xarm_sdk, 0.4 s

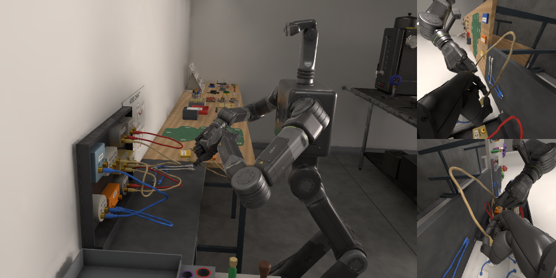R 405 -124 965, 72 0 -69, 0 100 0, 0, tips 17 37 106, 19 55 108, 6 44 63, -10 43 55, -22 41 51. L 403 16 964, 71 -9 -70, 14 99 1, 0, tips 18 -37 106, 19 -56 108, 6 -45 63, -10 -43 56, -22 -42 51. Base. Camera 317 1442 1513, 2 -96 -29, -100 -4 4
right.set_servo_cartesian([404.6, -124.1, 964.7, 179.7, 46.1, 180.0])
right.set_gripper_position(0)
right.move_thumb(17.4, 36.8, 106.4)
right.move_index(18.6, 55.2, 108.4)
right.move_middle(6.2, 44.5, 63.0)
right.move_ring(-10.1, 43.2, 55.5)
right.move_little(-21.9, 41.4, 50.9)
left.set_servo_cartesian([403.0, 15.6, 964.2, 179.1, 45.6, 171.3])
left.set_gripper_position(0)
left.move_thumb(17.6, -37.4, 105.8)
left.move_index(19.0, -55.6, 107.7)
left.move_middle(6.4, -45.1, 62.6)
left.move_ring(-10.0, -43.3, 55.9)
left.move_little(-21.9, -41.8, 50.9)
base.move(0.0, 0.0, 0.0)

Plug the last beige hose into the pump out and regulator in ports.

right.set_servo_cartesian([404.7, -126.6, 964.3, 179.5, 46.1, 179.8])
right.move_thumb(17.8, 43.7, 103.1)
right.move_index(19.8, 47.7, 104.1)
right.move_middle(6.2, 43.7, 63.7)
right.move_ring(-10.3, 43.5, 55.3)
right.move_little(-21.5, 41.4, 50.9)
left.set_servo_cartesian([402.9, 13.0, 964.0, 178.9, 45.5, 171.1])
left.move_thumb(18.6, -44.1, 102.4)
left.move_index(20.1, -49.3, 104.4)
left.move_middle(6.4, -44.3, 62.8)
left.move_ring(-10.1, -43.5, 55.7)
left.move_little(-21.5, -41.8, 51.0)
base.move(0.0, 29.5, 0.0)
